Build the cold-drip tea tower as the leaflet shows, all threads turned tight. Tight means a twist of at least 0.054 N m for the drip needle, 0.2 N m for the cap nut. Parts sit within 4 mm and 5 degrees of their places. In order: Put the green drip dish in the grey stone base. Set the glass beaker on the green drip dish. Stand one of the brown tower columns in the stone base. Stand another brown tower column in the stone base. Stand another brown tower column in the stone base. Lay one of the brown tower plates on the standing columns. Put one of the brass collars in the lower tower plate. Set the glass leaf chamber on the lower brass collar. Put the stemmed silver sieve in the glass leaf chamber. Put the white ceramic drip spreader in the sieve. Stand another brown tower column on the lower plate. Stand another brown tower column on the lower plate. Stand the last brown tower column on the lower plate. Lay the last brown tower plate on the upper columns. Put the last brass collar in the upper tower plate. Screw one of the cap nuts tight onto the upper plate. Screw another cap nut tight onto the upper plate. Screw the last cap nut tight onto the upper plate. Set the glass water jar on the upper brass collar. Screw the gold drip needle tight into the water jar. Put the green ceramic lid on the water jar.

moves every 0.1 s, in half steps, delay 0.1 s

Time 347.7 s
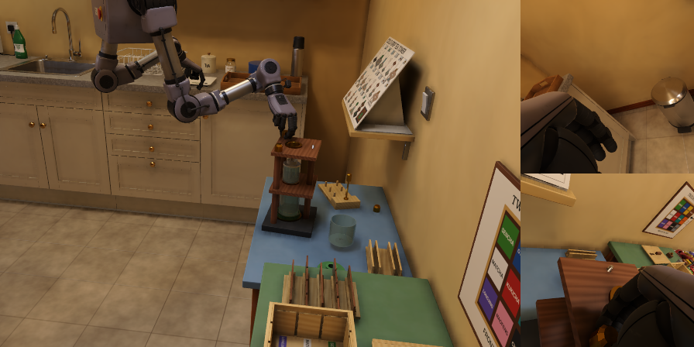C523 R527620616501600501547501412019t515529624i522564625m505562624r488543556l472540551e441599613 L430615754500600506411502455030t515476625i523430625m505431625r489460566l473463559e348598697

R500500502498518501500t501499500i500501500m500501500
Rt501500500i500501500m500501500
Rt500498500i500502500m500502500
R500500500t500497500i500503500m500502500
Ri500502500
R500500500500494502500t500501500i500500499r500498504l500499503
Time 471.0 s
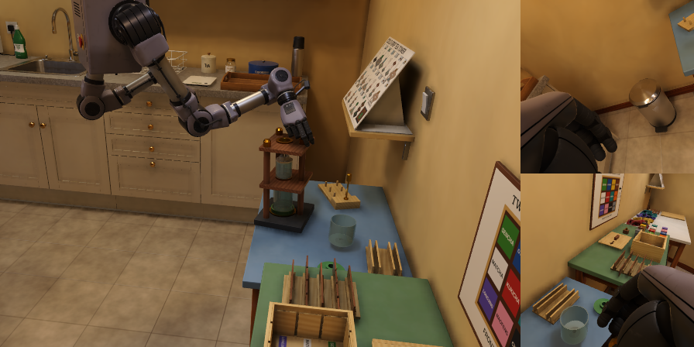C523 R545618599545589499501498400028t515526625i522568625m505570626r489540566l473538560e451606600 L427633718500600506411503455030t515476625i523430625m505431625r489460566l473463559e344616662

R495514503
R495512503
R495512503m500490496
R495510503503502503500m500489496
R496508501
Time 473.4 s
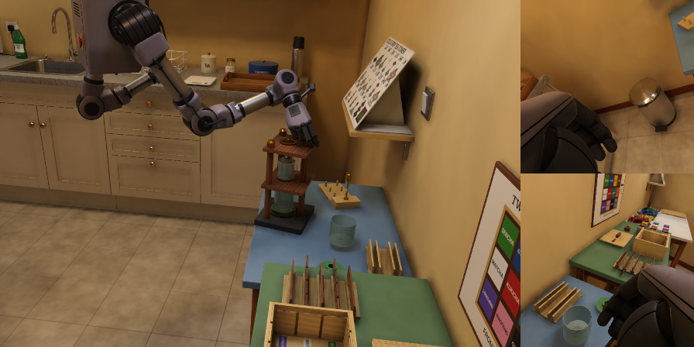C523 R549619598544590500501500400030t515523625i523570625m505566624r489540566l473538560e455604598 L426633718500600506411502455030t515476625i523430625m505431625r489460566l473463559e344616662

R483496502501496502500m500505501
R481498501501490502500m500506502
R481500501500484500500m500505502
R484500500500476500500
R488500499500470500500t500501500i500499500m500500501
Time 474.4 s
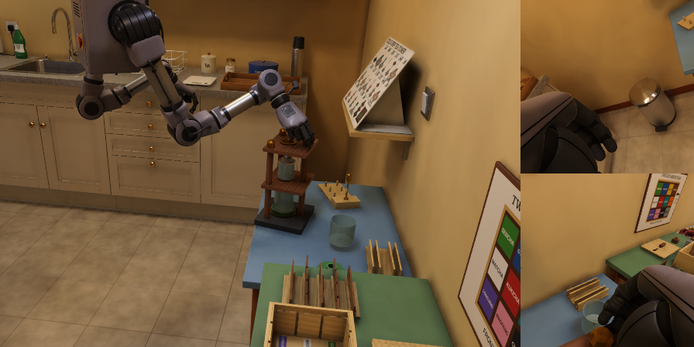C523 R543618599539590518541501409028t515527624i523571625m505570625r489540566l473537559e444611592 L426633718500600506410502455030t515476625i523430625m505431625r489460566l473463559e344616662

R500500498500468500500t500498500
R500500500500482500500
R500498498500494500500
hold
R500500500
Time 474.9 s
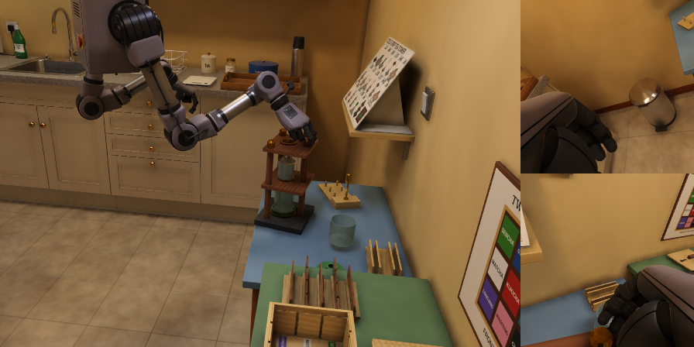C523 R543618598535590525557501418032t515524624i523570625m505570625r489540566l473538560e442613586 L426633718500600506410502455030t515476625i523430625m505431625r489460566l473463559e344616662

R500502500500498500500t500501500i500499500m500498500
R502502500500484500500t500502500m500499500
R502500499500472500500t501514497i500494499m500493498r500500498l500500498
R501502494500466500500t500501500i500498500m500499500r500499500l500500499
R501502496502464500500t500508499i500496500m500495499r500500499
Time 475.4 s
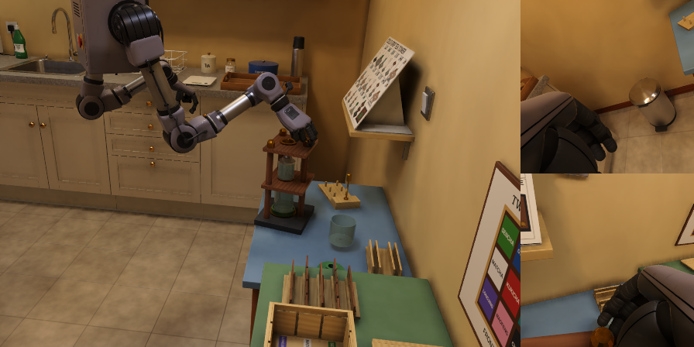C523 R543618598531590529568501426022t516530623i522567625m505566624r489540565l473538559e442614583 L426633718500600506410502455030t515476625i523430625m505431625r489460566l473463559e344616662

R503500497502462500500t501510498i500495499m500495499r500500497l500500497
R503500497500464498500t500507498i500496499m500496499
R503500497500464498500i500496499m500497499r500500497
R504500499500464500500t499504499i500497500m500499500r500500497l500500498
R504500499502464500500t499502500i500498500l500500498
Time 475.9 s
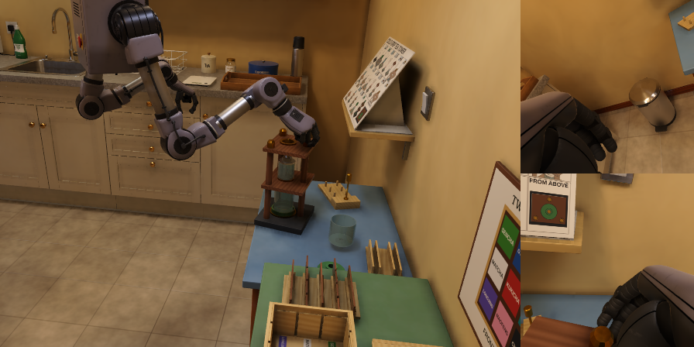C523 R543618598520590538588500453020t516530623i522567625m505564624r489540562l473538556e443615568 L426633718500600505410502455030t515476625i523430625m505431625r489460566l473463559e344616662

R504502499502462500500t499501500m500501501r500501498l500501498
R502502499500464500500t500501500i500499500
R504502499500464500500t500501500i500501500r500501501l500501501
R504502499502464500500t500500501r500500502l500500502
R504502499502464500500m500501500r500500503l500500503
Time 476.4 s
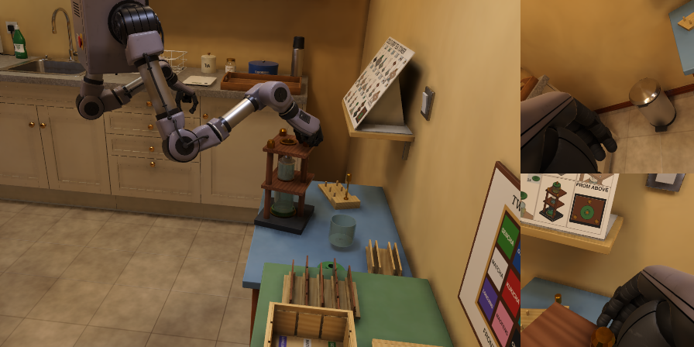C523 R544619598506590543599501485022t515528624i522567625m505565625r488541560l473539554e448611552 L426633718500600506410502455030t515476625i523430625m505431625r489460566l473463559e344616662

R504502499500464500500
R504502501500464500500t500500499r500500502
R502502500502464499500l500499501
R502502500502464500500r500499501l500499501
R502502500500464500500
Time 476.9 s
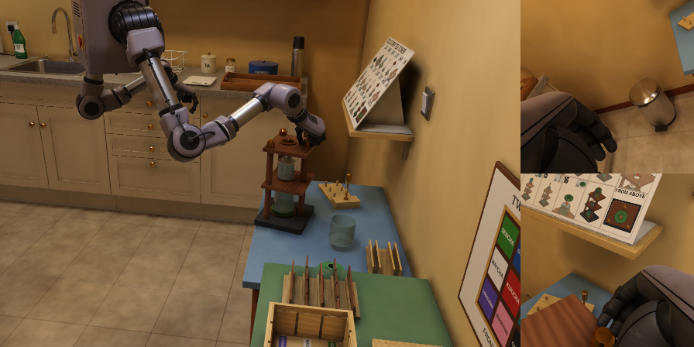C523 R544619598492590543598500519023t515527624i522567625m505564624r489541563l473538557e453604539 L426633718500600506410502455030t515476625i523430625m505431625r489460566l473463559e344616662

R504502501500466500500r500500501l500500501
R502500500502478500500r500500501
hold
hold
Rt500502500i500499500m500500501
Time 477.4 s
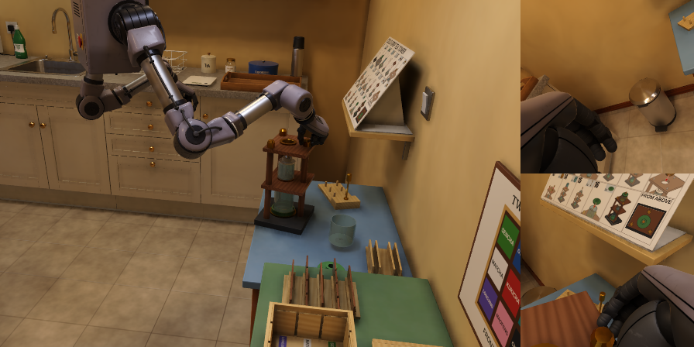C523 R544619598483590541593500538023t515527624i522567625m505564624r489540565l473538558e459600536 L426633718500600506410502455030t515476625i523430625m505431625r489460566l473463559e344616662

Rt500508499i500496499m500497500r500500499l500500499
Rt501515496i499493498m500494498r500500497l500500498
Rt502521493i499490497m500491496
R500502500500502500500t503524491i499489497m500490496r500500497l500500498
R500502500500516500500t503527489i499487496m500488495r500500497l500500498
R498502500500530500500t504530488i499486496m500487495l500500498
R498502500498536500500t505533485i499485494m500485493r500501497l500501498
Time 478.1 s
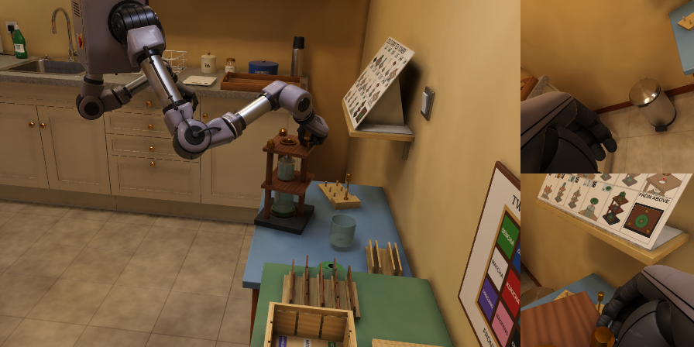C523 R544619598485590542594500533018t515530624i522564625m505563624r489540561l473538555e457600536 L426633718500600506411502455030t515476625i523430625m505431625r489460566l473463559e344616662

R498502500498536501500t506536483i499483494m500483492l500501498
R498502500500536502500t508537482i499482493m500481491r500501498l500501498
R499502498500538500500r500501498l500501498
R499502498500540500500t511536482m500480490
R499502498500540500500
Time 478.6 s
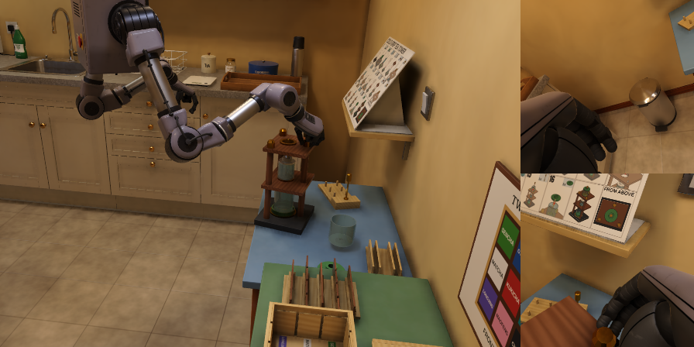C523 R544619598499590544600500502017t510532623i522564625m505564625r488542557l473539552e451607543 L426633718500600506411502455030t515476625i523430625m505431625r489460566l473463559e344616662

R498502501500538500500
R498502501500538502500t513536482i498481492r500501500l500501499
R498502501500538502500
R499502504500540500500
R500502508500540500500t513535483i498480492m500485492
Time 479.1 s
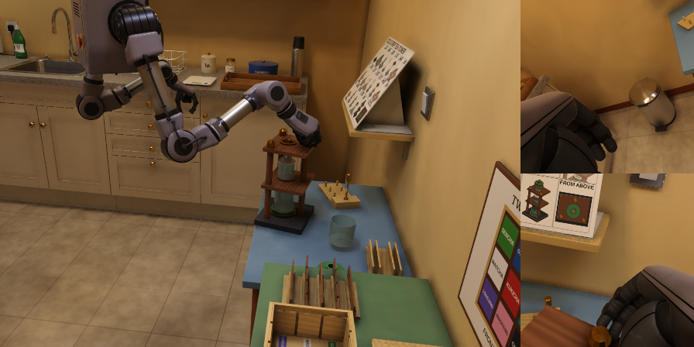C523 R543619597513590542595501468014t511533622i522565625m505561624r488543556l472540551e445613557 L426633718500600506410502455030t515476625i523430625m505431625r489460566l473463559e344616662

R501500513500534500500t509527489i499485495m500492496
R503500511500522498500t502508498i500495499m500503502
Rt500497501i500499500m500511506
Rt501496500m500511505
Rt501497500i500499499m500511505
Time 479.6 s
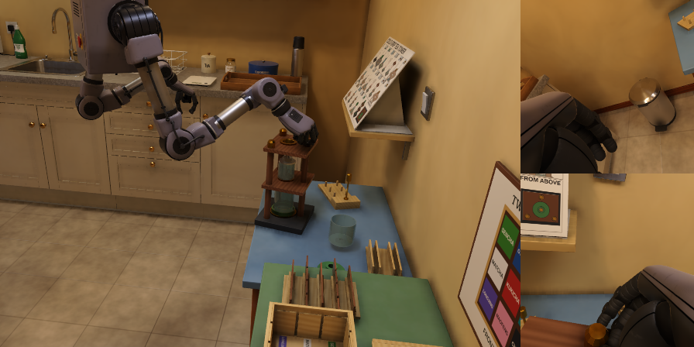C523 R543619597523590537585500447008t511535622i522567625m505549618r488543556l472540551e442615569 L426633718500600506410502455030t515476625i523430625m505431625r489460566l473463559e344616662

R508500510502500500500t501498500i500500499m500511505
Rt501497500i500501499m500514506
Rt501496500i500501500m500516507
Rt500498500i500501500m500518507
Rm500519507
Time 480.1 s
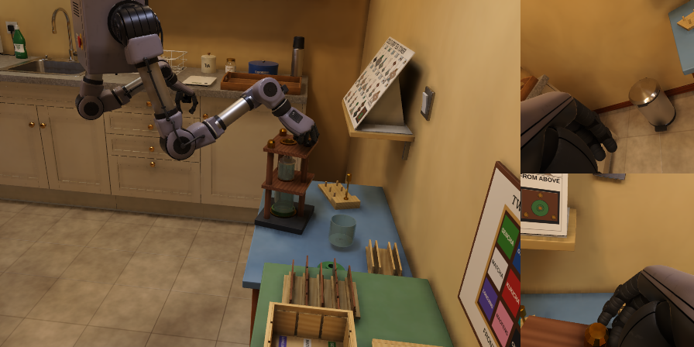C523 R543619597522590536584501446016t512530622i522568624m505553618r488543556l472540551e443615569 L426633718500600505410502455030t515476625i523430625m505431625r489460566l473463559e344616662

Rm500514505
Rt501499500i500499500m500503501r500499501l500499501
Rt501499501i500498500m500499501
R499498498t501495501i500502500m500504501r500499503l500499503
R495478488t502491502i501507501m500509502r500499505l500499504
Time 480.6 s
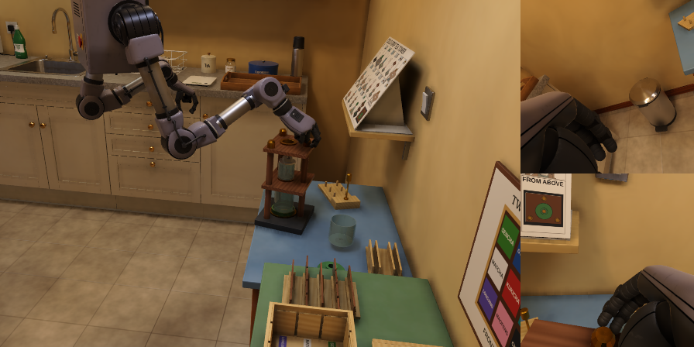C523 R544619598523590537585501447026t512528623i522568625m505569624r488542557l472540551e443615570 L426633718500600506411502455030t515476625i523430625m505431625r489460566l473463559e344616662

R496458474498498500500t502488501i501511501m500514501r500499505l500499505
R517452455494486500500t502488501i501512501r500499505l500499505
R540460440491474504500t501488500i501512500m500509499r500499504l500499504
R558476434486468505500t501488500i501512500m500508499r500499503
R565494436484464504500t500488500i501511500m500510500
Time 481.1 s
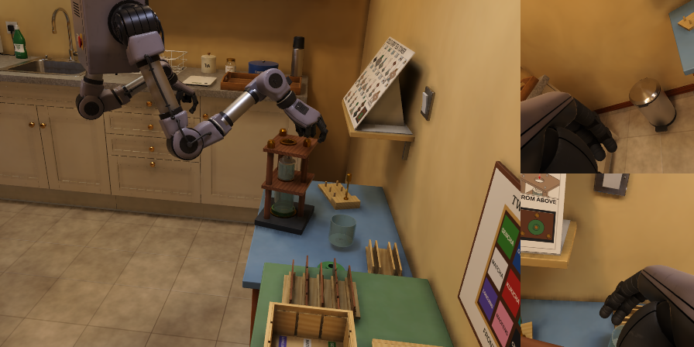C523 R547610589519592536589500455055t515512624i524582626m505583626r489540564l473538558e451610556 L426633718500600506410502455030t515476625i523430625m505431625r489460566l473463559e344616662

R567522447485464500500t500488500i501511500m500510500r500500501
R568546451488464499500t500489500i501511500m500511500
R560566457490464500500t500491500i501508500m500509500
R553580460490464498500
R542590463488464497500i500501500
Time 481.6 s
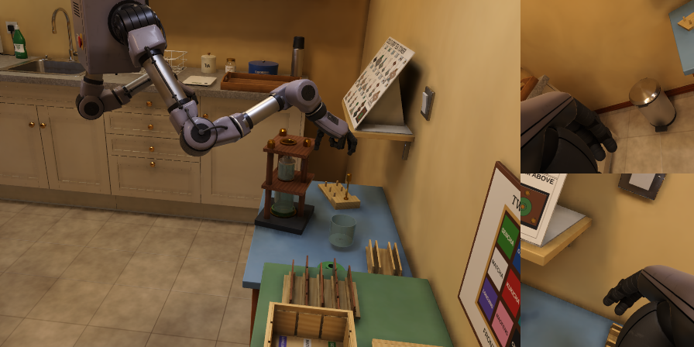C523 R563618575506596528599498487091t515494624i525600626m505599625r489540566l473538559e462599539 L426633718500600506410502455030t515476625i523430625m505431625r489460566l473463559e344616662

R534596463489464495500
R528598464487464495500
R524602463483466496500
R517600471478470497500
R512600478476470498500
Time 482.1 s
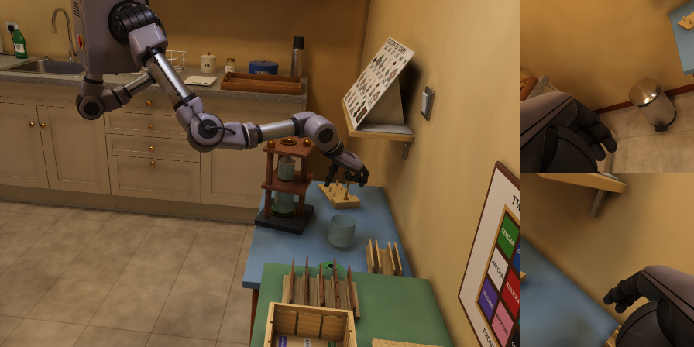C523 R572642564500599517598496520094t515492624i526601626m505602626r489540566l473538559e468596542 L426633718500600506410502455030t515476625i523430625m505431625r489460566l473463559e344616662

R505582489478476499500
R500562494484482498500
R499536498490488500500
hold
hold
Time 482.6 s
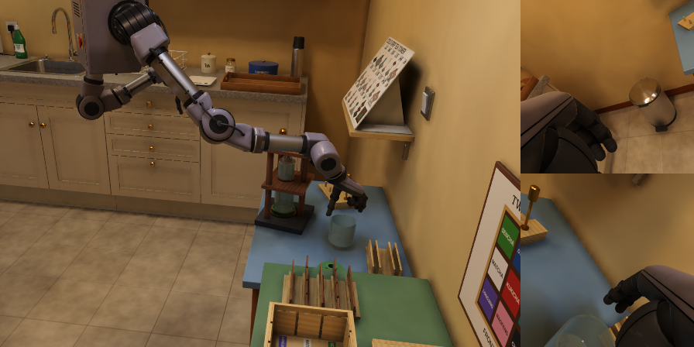C523 R574661560499600502592500539094t515492624i526601626m505602626r489540566l473538559e474594551 L426633718500600506411502455030t515476625i523430625m505431625r489460566l473463559e344616662

hold
R500526502500502498500
R503548505499502498500
R501552504
R501542502
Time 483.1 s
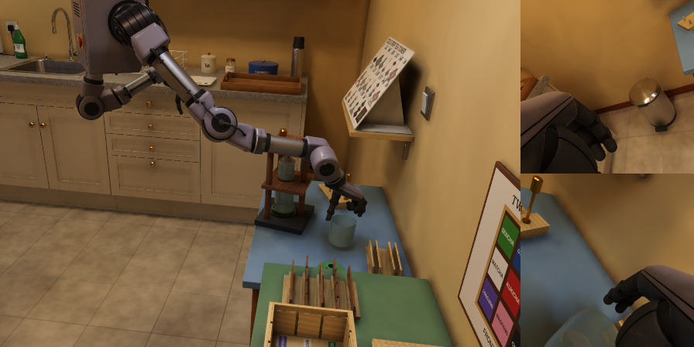C523 R574667560500600500592500540094t515492624i526601626m505602626r489540566l473538559e476594555 L426633718500600506410502455030t515476625i523430625m505431625r489460566l473463559e344616662

R500526498
hold
hold
Rt500501500i500499500m500499500
Rt500505500i500496500m500496500
hold
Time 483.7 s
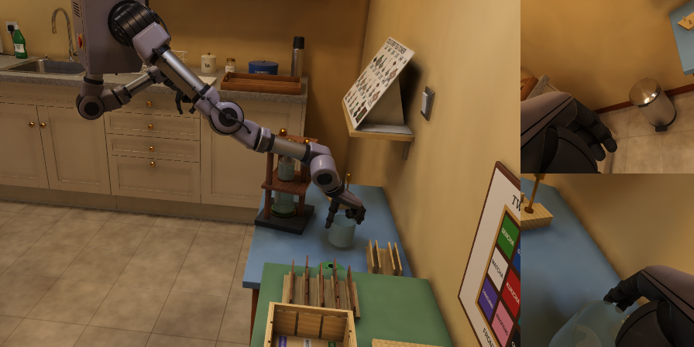C523 R574672560500600500592500539094t515492624i525601626m505602626r489540566l473538559e479591559 L426633718500600506411502455030t515476625i523430625m505431625r489460566l473463559e344616662

Rt500504500i500496500m500496500
Rt500504500i500496500m500496500
Rt500505500m500495500
Ri500497500m500495500
Rt500504500i500497500m500495500
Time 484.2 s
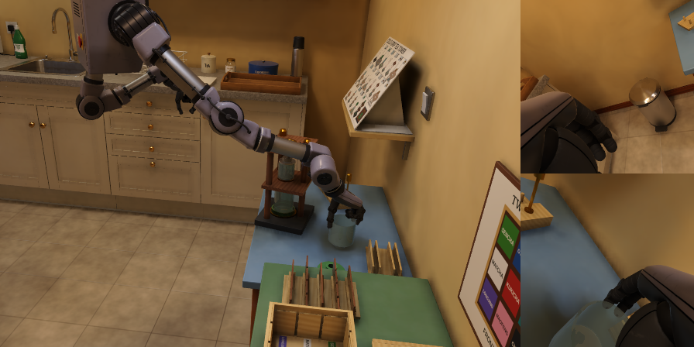C523 R574672560500600500592500539079t515501624i525594626m505594625r489540566l473538559e479591559 L426633718500600506411502455030t515476625i523430625m505431625r489460566l473463559e344616662

Ri500499500m500499500
Rt500510501i500497501m500496500r500500498l500500499
Rt501517501i500494501m500493500r500500497l500500497
Rt501518500i499492500m500491499
R500498500r500500497
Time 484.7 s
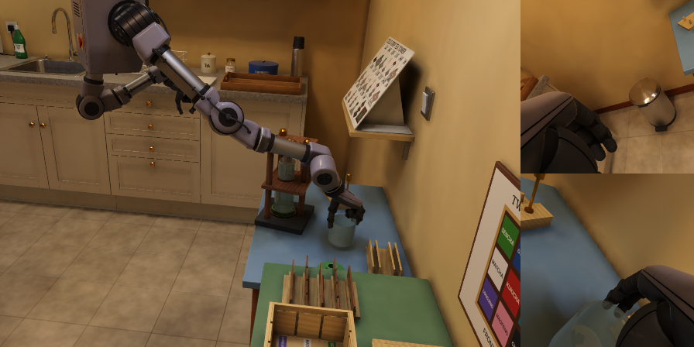C523 R574672560500600500592500539075t515503625i525594626m505594626r489540564l473538557e479591559 L426633718500600506410502455030t515476625i523430625m505431625r489460566l473463559e344616662

R500484500r500500497l500500498
R500468500l500500498
R502462499r500500497l500500498
R502466499l500501498
R502478500
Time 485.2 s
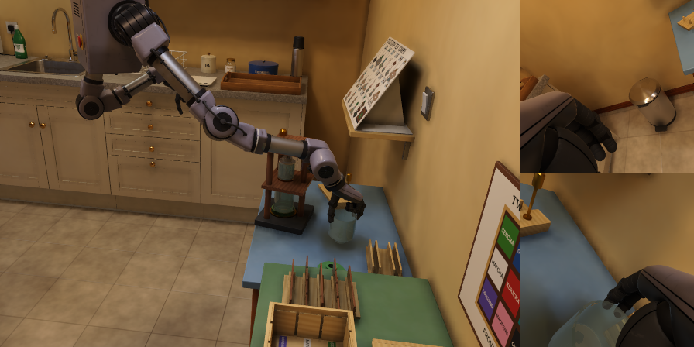C523 R574667560500600500592500539075t515503625i525593625m505593625r489540559l473538554e476594555 L426633718500600506410502455030t515476625i523430625m505431625r489460566l473463559e344616662

Rr500501498l500501498
hold
hold
R501470502500498498500i500492501r500501499l500501499
R500438508
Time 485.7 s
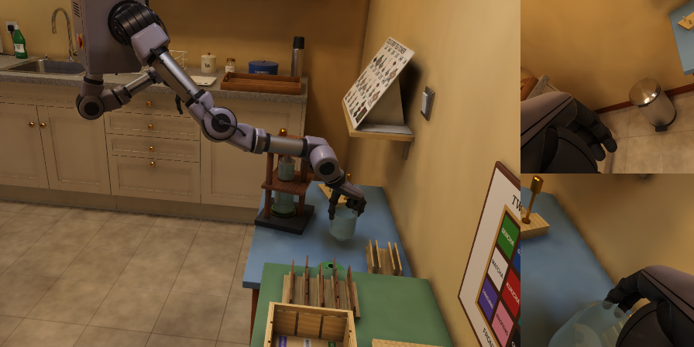C523 R574664561500600500592500540075t515503625i525593625m505593625r488541557l473539552e475594554 L426633718500600506411502455030t515476625i523430625m505431625r489460566l473463559e344616662

R495412511502496499500
R488398514502496499500
R482390516502492500500
R477392519502490500500
R472394520504488501500
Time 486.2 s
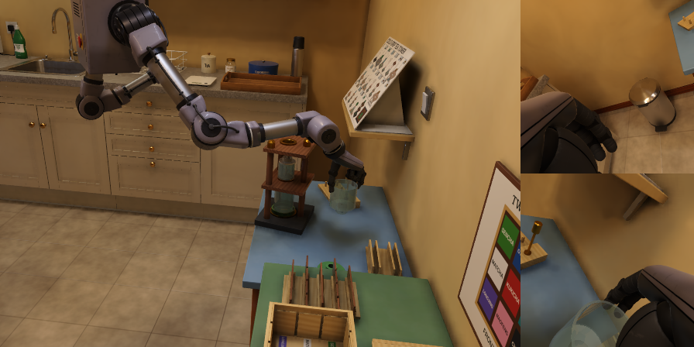C523 R571642564502600500590498543075t515503625i525593626m505593625r488542556l472540551e469596543 L426633718500600505410502455030t515476625i523430625m505431625r489460566l473463559e344616662

R466396520505484503500
R463398524505480503500
R462398528505476503500
R457402531507472506500
R454406536506470508500
